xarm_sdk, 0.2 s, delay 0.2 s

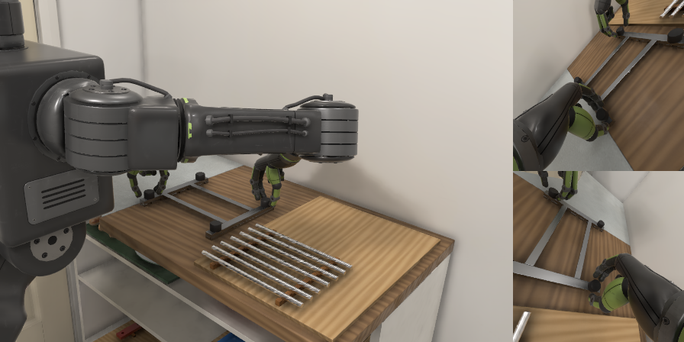R 550 -81 36, 0 -1 -100, 28 96 -1, 33, tips 15 23 124, 24 71 125, 7 71 125, -10 41 66, -21 40 59. L 380 153 36, 0 0 -100, -96 29 0, 33, tips 15 -23 124, 24 -71 126, 6 -71 125, -10 -40 66, -22 -39 60. Base. Camera -285 -731 524, 72 59 -37, 65 -76 4
right.set_servo_cartesian([550.3, -80.5, 36.3, -179.6, -0.1, 163.9])
right.set_gripper_position(289)
right.move_thumb(14.9, 22.9, 123.9)
right.move_index(24.1, 70.6, 125.0)
right.move_middle(6.6, 70.5, 125.4)
right.move_ring(-9.7, 40.7, 65.5)
right.move_little(-20.9, 39.6, 59.1)
left.set_servo_cartesian([380.0, 152.7, 36.5, 180.0, -0.1, -106.6])
left.set_gripper_position(295)
left.move_thumb(15.2, -22.9, 124.2)
left.move_index(24.1, -71.2, 125.6)
left.move_middle(6.1, -71.1, 124.9)
left.move_ring(-10.3, -40.1, 65.9)
left.move_little(-21.6, -39.4, 59.6)
base.move(0.0, 0.0, 0.0)

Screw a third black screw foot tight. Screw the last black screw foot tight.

right.set_servo_cartesian([551.1, -80.1, 33.8, -180.0, 0.1, 198.7])
right.set_gripper_position(295)
right.move_thumb(15.0, 23.6, 124.0)
right.move_index(24.1, 71.0, 125.0)
right.move_middle(6.6, 70.5, 125.5)
right.move_ring(-9.7, 40.6, 65.1)
right.move_little(-21.5, 39.5, 58.5)
left.set_servo_cartesian([381.3, 150.8, 34.0, 179.9, 0.1, -66.4])
left.set_gripper_position(294)
left.move_thumb(15.1, -23.0, 124.2)
left.move_index(24.0, -71.8, 125.6)
left.move_middle(6.1, -71.3, 124.9)
left.move_ring(-10.3, -40.1, 65.8)
left.move_little(-20.9, -39.4, 59.1)
base.move(0.1, 0.0, 0.0)
